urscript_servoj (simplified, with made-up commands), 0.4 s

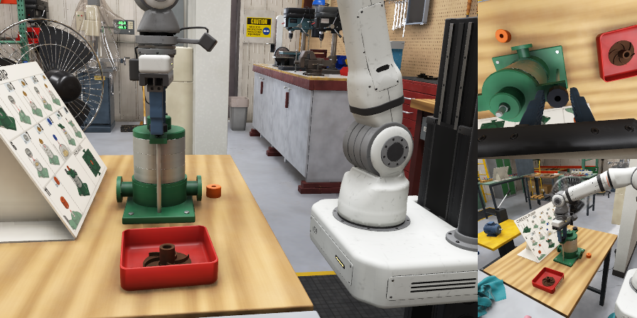R joints -11 9 102 0 68 -165, 533 83 177, -1 0 -100, 8 100 0, 38. Torso joints 370. Camera 516 869 319, -16 -96 -25, -99 15 3
servoj([-0.1844, 0.1588, 1.7877, -0.0063, 1.1823, -2.8750])
rq_move(167)
set_torso([0.370])

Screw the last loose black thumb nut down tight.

servoj([-0.1860, 0.1530, 1.7936, -0.0099, 1.1752, -2.8683])
rq_move(255)
